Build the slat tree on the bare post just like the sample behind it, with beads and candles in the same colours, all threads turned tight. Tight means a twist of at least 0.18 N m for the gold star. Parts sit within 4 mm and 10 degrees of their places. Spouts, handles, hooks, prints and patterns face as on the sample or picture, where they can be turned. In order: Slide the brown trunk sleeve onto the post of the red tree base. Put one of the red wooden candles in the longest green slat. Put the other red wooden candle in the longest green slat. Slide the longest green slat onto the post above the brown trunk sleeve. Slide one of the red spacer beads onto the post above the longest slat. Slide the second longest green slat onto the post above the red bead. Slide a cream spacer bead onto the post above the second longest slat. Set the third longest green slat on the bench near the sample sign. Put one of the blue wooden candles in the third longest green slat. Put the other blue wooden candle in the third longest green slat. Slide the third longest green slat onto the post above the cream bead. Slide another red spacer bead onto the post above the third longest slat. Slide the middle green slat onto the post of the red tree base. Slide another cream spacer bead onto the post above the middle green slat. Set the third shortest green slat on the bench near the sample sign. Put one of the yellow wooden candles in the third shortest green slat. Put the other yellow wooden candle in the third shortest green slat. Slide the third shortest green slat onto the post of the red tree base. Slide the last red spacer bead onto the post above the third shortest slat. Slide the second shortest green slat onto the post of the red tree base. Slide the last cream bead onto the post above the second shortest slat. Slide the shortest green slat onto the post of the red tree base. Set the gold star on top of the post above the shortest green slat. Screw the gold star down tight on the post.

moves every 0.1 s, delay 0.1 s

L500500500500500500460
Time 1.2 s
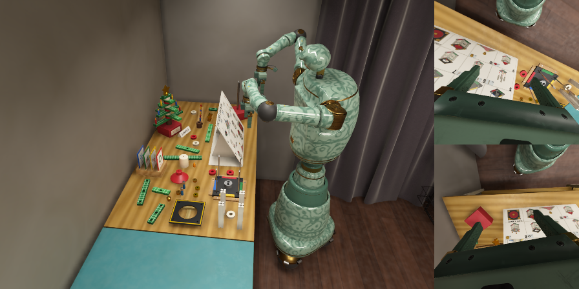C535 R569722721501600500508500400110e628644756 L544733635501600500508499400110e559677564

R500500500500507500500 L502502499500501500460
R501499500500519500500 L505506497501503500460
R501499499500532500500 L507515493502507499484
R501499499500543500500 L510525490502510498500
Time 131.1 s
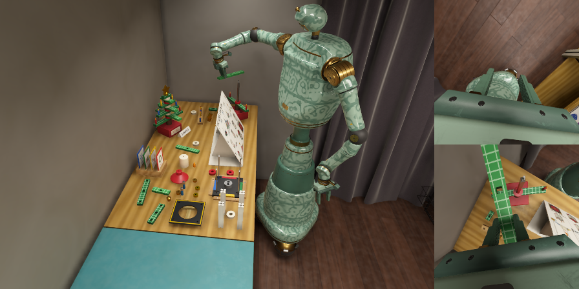C535 R515719774527594519557500418028e567649784 L652833579511598484407505465054e669712570

B504502465
B503502473
R500500500500500499500 B502502483
B501501492
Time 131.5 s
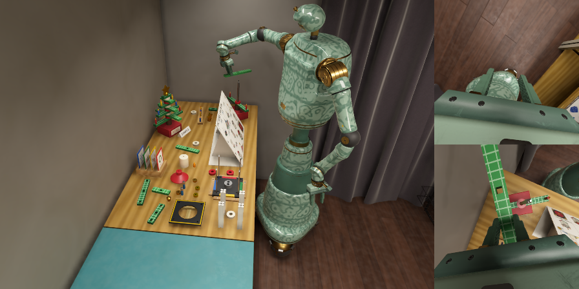C535 R524719782529594517550500413028e576649788 L644833576510598483404505473054e660712565

hold
hold
hold
R499500494
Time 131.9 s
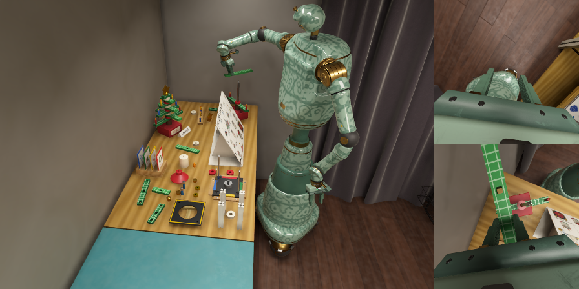C535 R524719782530594517550500413028e576649788 L644833575509598483404505473054e660712565

R498500486
R496502480
R495504478500499500500
R495505482
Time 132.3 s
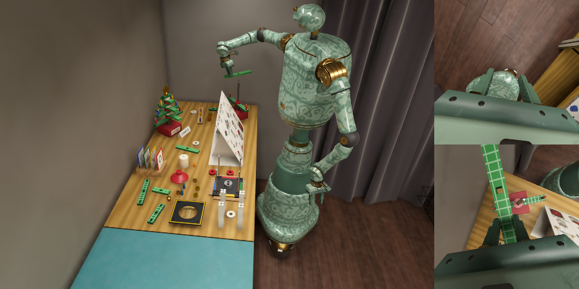C535 R523720775530594517550500413028e573651786 L644833575509598483404505473054e660712565

R497506489
R499504495
hold
hold
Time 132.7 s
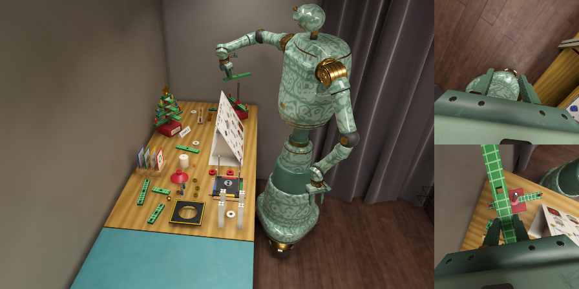C535 R522722772529594517550500414028e572652785 L644833575509598483404505473054e660712565

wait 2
R502500492500501500500
R504501484
R504503481500501500500
R503506483
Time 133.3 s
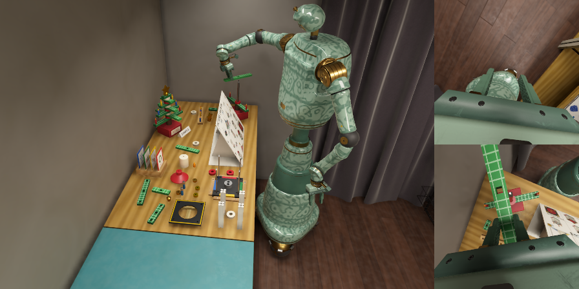C535 R523723767529594517549500413028e571653785 L644833575509598483404505473054e660712565

R502509489500501499500
R501512496
R501513500
R500512500
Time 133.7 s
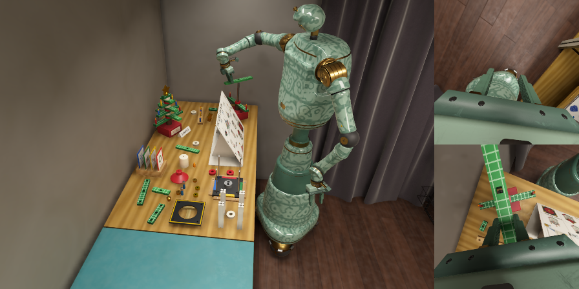C535 R524728764530594517549500413028e570655784 L644833575509598483404505473054e660712565

R500513500
R500516500
R500525500
R500533500
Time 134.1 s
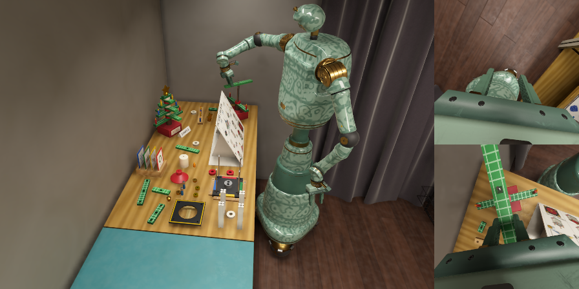C535 R524735764531594516549499413028e568658783 L644833575509598483404505473054e660712565

R500538500
R500539500
R500539500
R500538499
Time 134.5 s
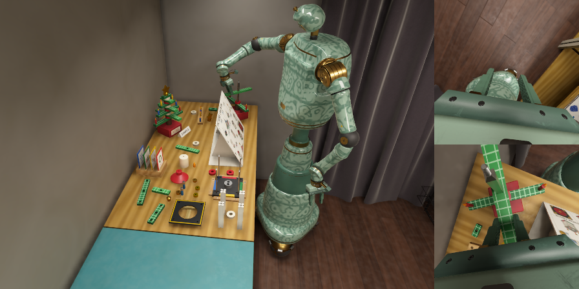C535 R524752764531594516549499413028e565666779 L644833575509598483404505473054e660712565

R500534499
R500528500500500501500
R500520500
R500513500
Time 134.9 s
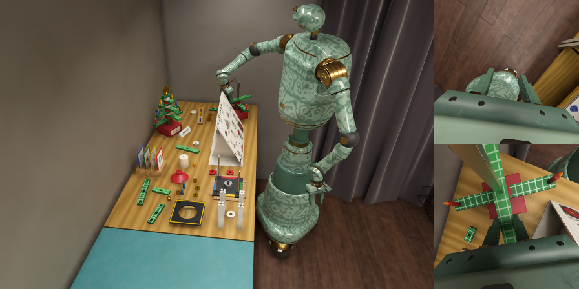C535 R524765764530594516549499413028e564672775 L644833575509598483404505473054e660712565

R500506500
hold
hold
R500501500
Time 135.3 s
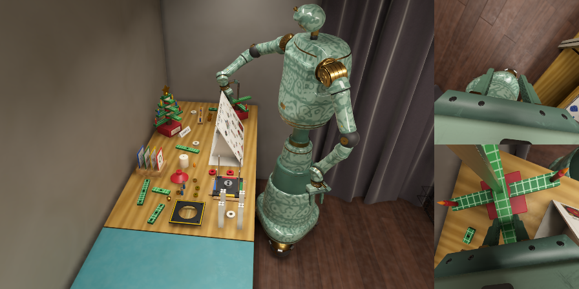C535 R524766764531594517549500413028e563673774 L644833575509598483404505473054e660712565

R500500500500500501510
hold
R500500500499500501507
hold
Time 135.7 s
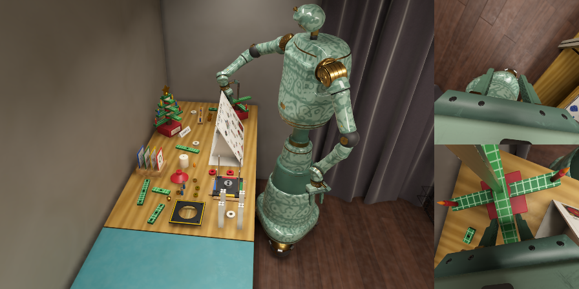C535 R524766764530594517549500413041e563673774 L644833576509598483404505473054e660712565

R500498499
R498492498
R495484498
R493477498
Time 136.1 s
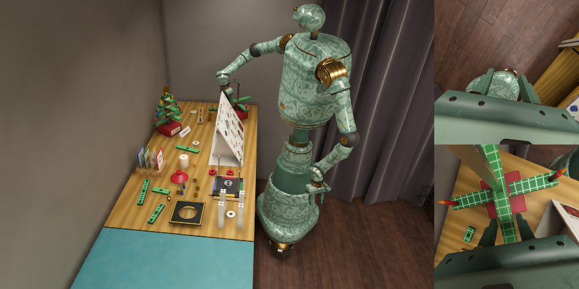C535 R523763763530594516549500413041e563672775 L644833575509598483404505473054e660712565

R492474500
R490478510501499499500
R488485524501498498500
R488492538502497496500
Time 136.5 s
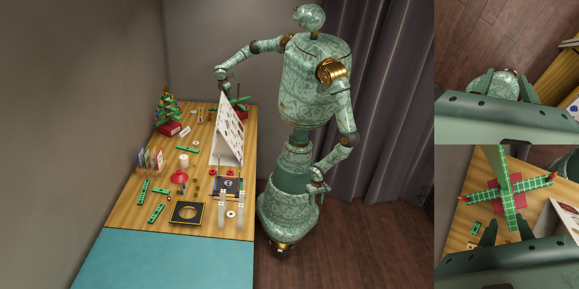C535 R518754768531594518550500413041e562668776 L644833575509598483404505473054e660712565

R489496547503496494519
R495499549504495494500
R504501547504494494500
R514502538504495495500
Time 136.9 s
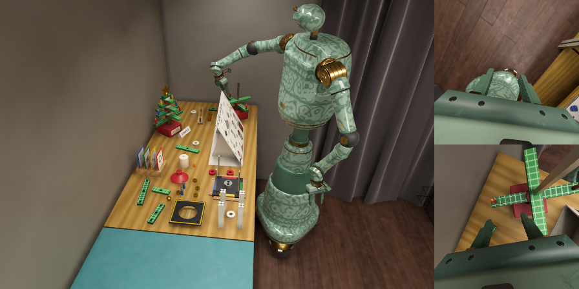C535 R516753787537590524555499417060e559669773 L644833575509598483404505473054e660712565

R519503527504496496500
R518503517503497497500
R513503509502498498500
R507502503
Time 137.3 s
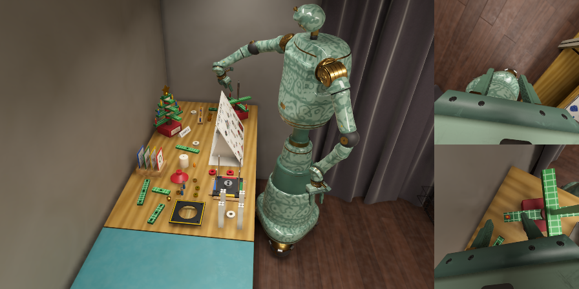C535 R523754796540587529559500419060e562668775 L644833575509598483404505473054e660712565

R503500501
hold
hold
B500500501
B501501509
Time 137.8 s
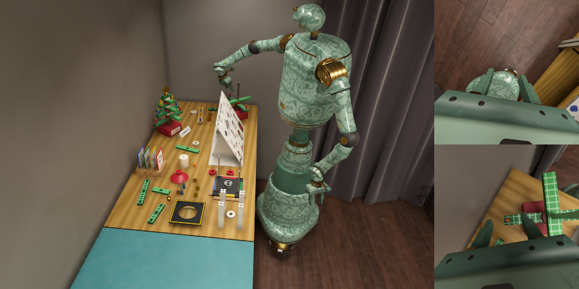C535 R523754796540587530559500419060e562668776 L644833575509598483404505473054e660712565

B502504523
B503507540
B504509554
B504510564
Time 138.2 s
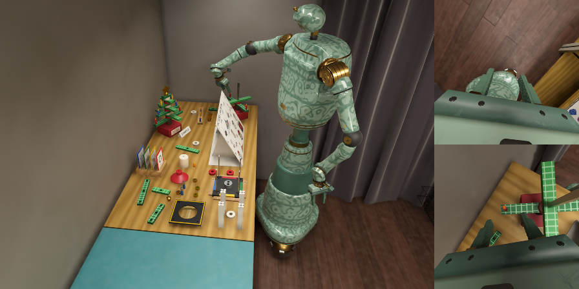C535 R515755788538587532564500423060e555668770 L649832575511598484406505467054e665712566

B504511569
B505511569
B505510564
B504509555
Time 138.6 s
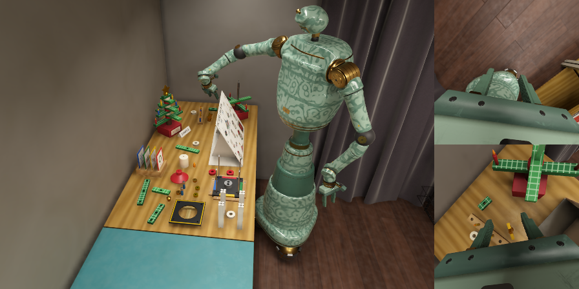C535 R489754754530587540579500439060e529668743 L666833576514598487415505447054e686712571

B503507542
B502504526
B501502512
B501502512
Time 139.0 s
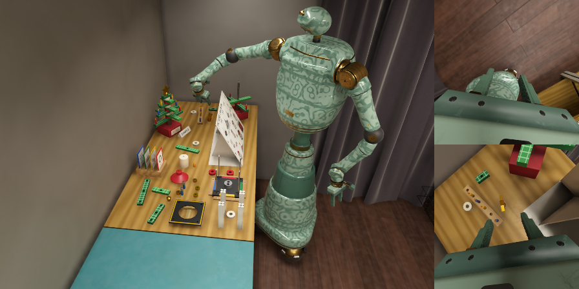C535 R479754735526586543586500448060e522668731 L675833578515598488422505438054e693712574

B503503525
B505505543
B507507556
B508508565
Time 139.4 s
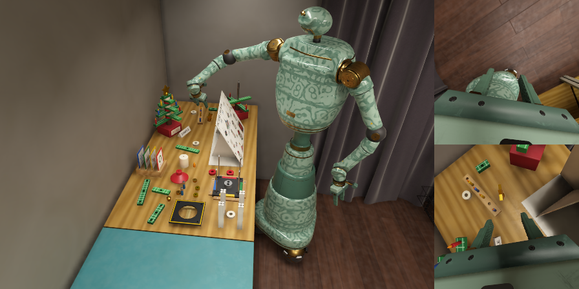C535 R471754719522587545590500456060e513668716 L681832580516598490427505431054e701712579

B509508569
B509508569
B508508563
B507507554
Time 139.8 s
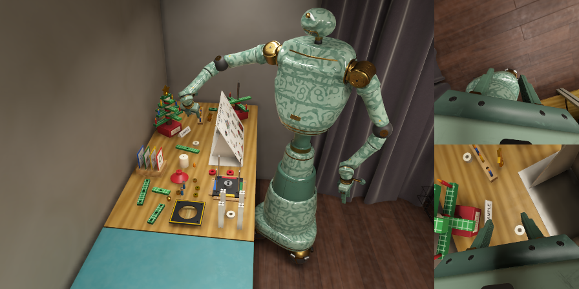C535 R459754681513587548597500475060e501668687 L692833587518598493443505418054e712712590

B505505540
B503503524
hold
hold
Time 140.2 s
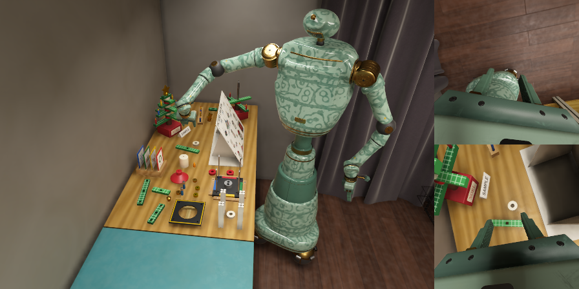C535 R457754661507586550599500485060e498668674 L698833591518598495451505413054e717712595

hold
hold
hold
R500501500 L500501500
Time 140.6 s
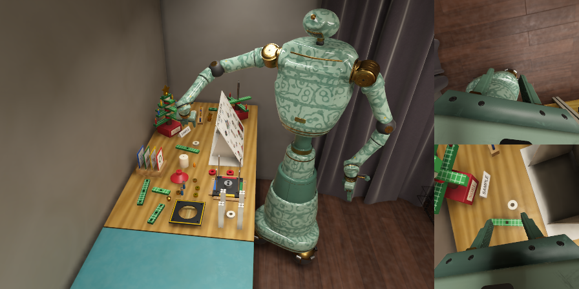C535 R457754662508587550599500485060e499668675 L698833591519598495451505413054e717712595

R500507501e500508500 L500506501e500507503
R500515500e500517501 L501515501e501515505
R501522500e500524501 L501522501e499522505
R500526500e500526499 L500527500e494525504
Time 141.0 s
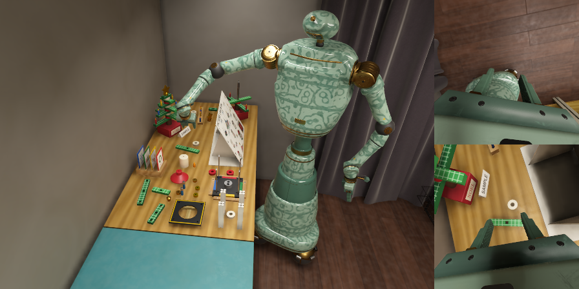C535 R457759662508587549599500485060e499674675 L698837592519598495451505413054e716718597

R500525500e500524498 L500525500e495524503
R500522500e499522500 L500521499e499521502
R500519500e499520502 L500519500e501520502
R500518500e499520502 L500519500e501520502
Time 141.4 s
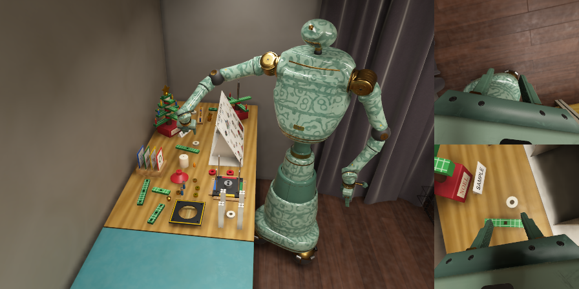C535 R457769662508587550599500485060e498684675 L698847591518598495451505413054e715727598

R500514500e498517504 L500515500e504518503
R500507500e499510504 L500507500e506510503
L500502499e503503502
hold
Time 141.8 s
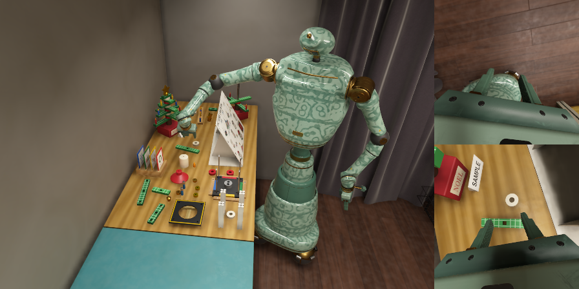C535 R457774662507587549599500485060e498689676 L698852591518598495451505413054e716732599

hold
hold
R502502505501499500500
R504503511502499500500
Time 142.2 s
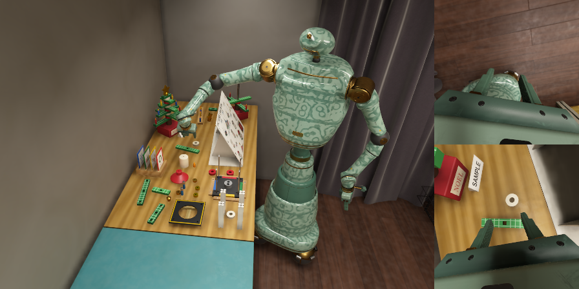C535 R457774662507587550599500485060e498689677 L698852591518598495451505413054e716732599

R507506518503498500500
R510510523504497499500
R514515527504497499500
R515520527503498500500
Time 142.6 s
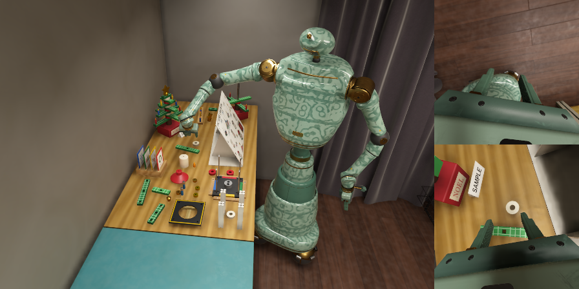C535 R460778670506584554599500489060e499688681 L698853591518598495451505413054e716732599

R513522521
R509522513
R504517506
R502512502
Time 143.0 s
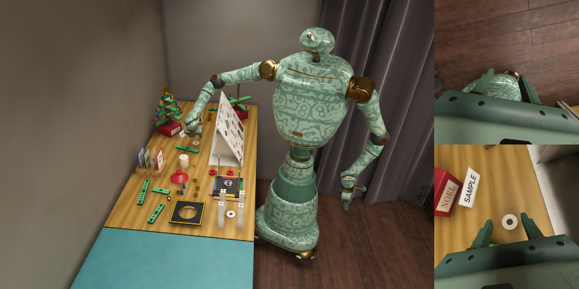C535 R465787678505583556599500490060e501692682 L698853591518598495451505413054e716732599

R501506501
hold
R500500500
hold
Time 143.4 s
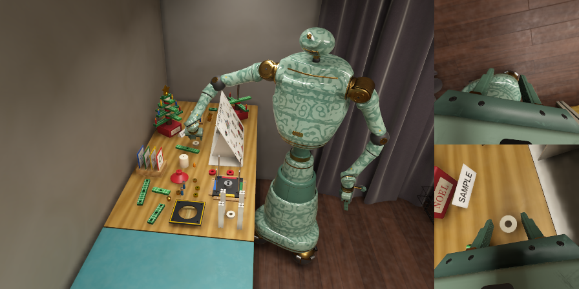C535 R465789678505583556599500490060e501693682 L698853591518598495451505413054e716732599

hold
R500504499500499500500
R500510499
R500514500
R500516500
R501514500
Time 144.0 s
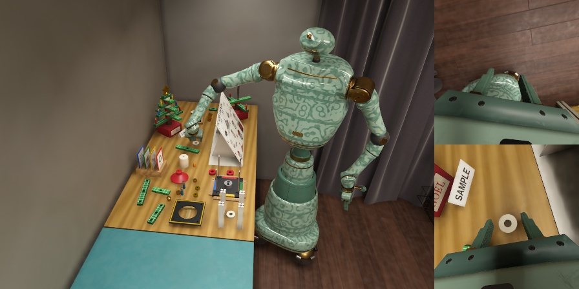C535 R465794678505583556600500491060e502697679 L698853591518598495451505413054e716732599

R500510500500500500500
R500505500
hold
hold
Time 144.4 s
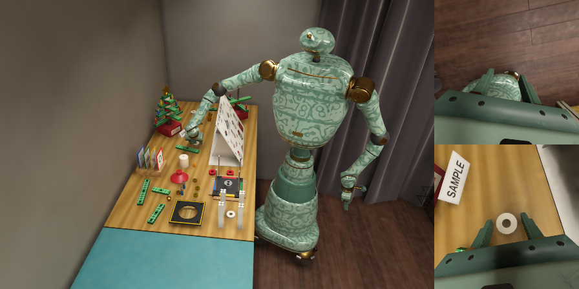C535 R465797678505583556600500491060e503700677 L698853591518598495451505413054e716732599

R500499501500500500460
R500499501500500500460
R500500500500500500460
R500500500500500500490
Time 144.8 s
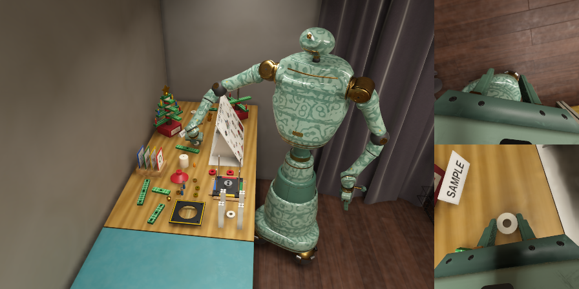C535 R465797678505583556600500491042e503700677 L698853591518598495451505413054e716732599

R500500500500500500490
R500500500500500500490
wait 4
R500492500
R500482500
R499469500
R499459500
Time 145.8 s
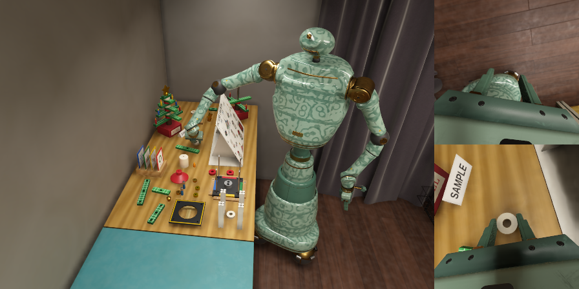C535 R465792678505583556600500491042e501694681 L698853591518598495451505413054e716732599

R498454501500502499500
R496454502500504499500
R494455502500509499500
R493458503500514500500
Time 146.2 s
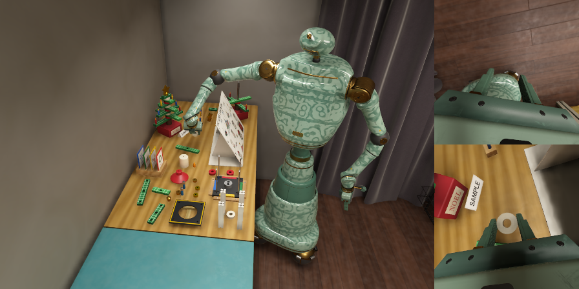C535 R464773678507583555599500487042e499681688 L698853591518598495451505413054e716732599

R491460504500518500500
R488462505500519499500
R485464506500518499500
R483466505501518499500
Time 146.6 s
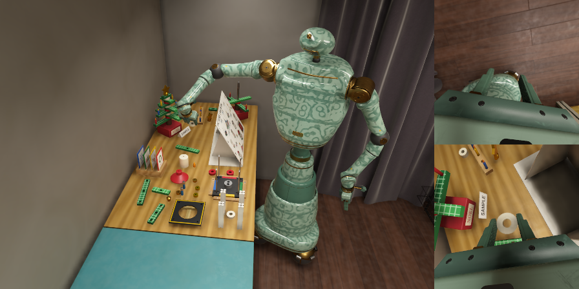C535 R459757680521583551593500462042e499676689 L698853591518598495451505413054e716732599

R481470505501517500500
R482474503500515500500
R485479501500512500500
R489483498500510500500
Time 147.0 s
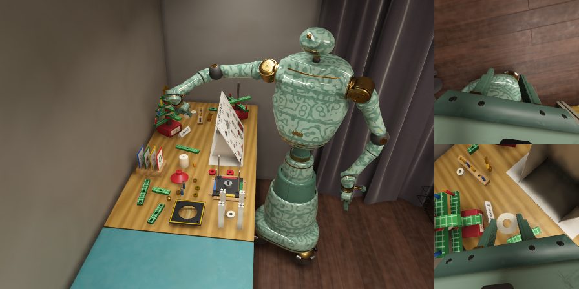C535 R451744682533583545581499441042e497677682 L698853591518598495451505413054e716732599

R494487495501507500500
R498492494501504500500
R500496496
hold
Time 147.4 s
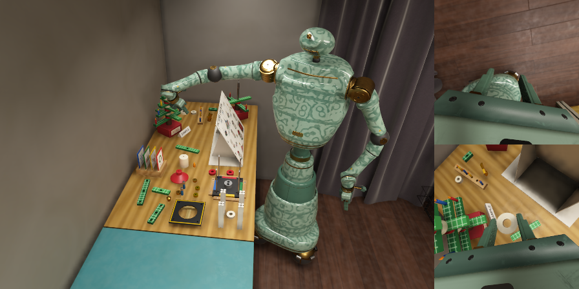C535 R449740680537583542575500434042e496677678 L698853591518598495451505413054e716732599

hold
hold
R500497501e500495500 L500497500
R501491501e500489500 L500491500e501492502
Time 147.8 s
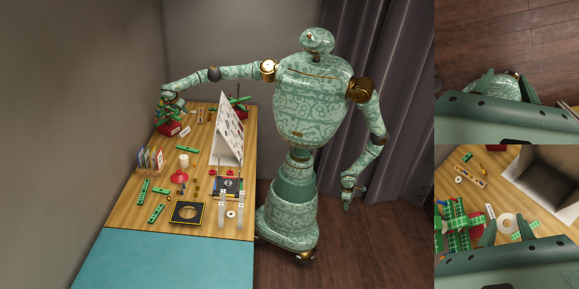C535 R449739680537583542575500434042e496676678 L698852591518598495451505413054e716732599

R501483500e501483500 L500484500e500484504
R500476500e501478499 L500477500e502479504
R500472500e501476500 L500472500e506476504
R500476499e501478499 L500476500e504478503
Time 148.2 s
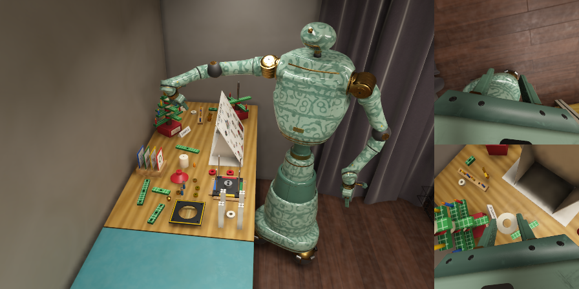C535 R449730680537583542575500434042e496668678 L698843591518598495451504413054e718723600

R500480500e501480498 L501480500e500480503
R500480500e501480498 L500480500e499480503
R500480500e501480498 L501480500e499480503
R501485500e500483495 L500485501e494483502
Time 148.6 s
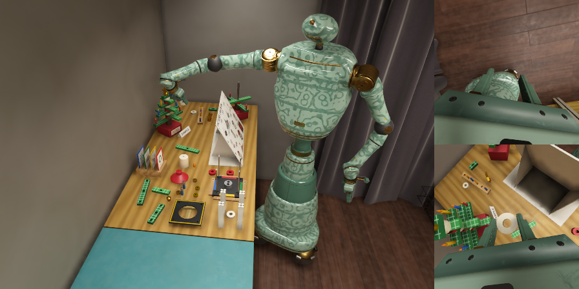C535 R449721680537583542575500434042e496659677 L698834591518598495451505413054e718715602

Re500490496 L500493501e494491502
hold
hold
hold
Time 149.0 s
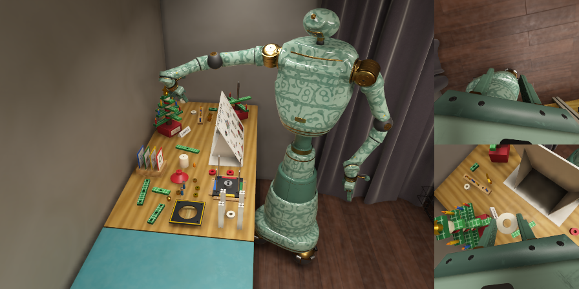C535 R449720680537583542575500434042e496657676 L698832591518598495451505413054e716712602

hold
R500499500
B500500494
B500500484
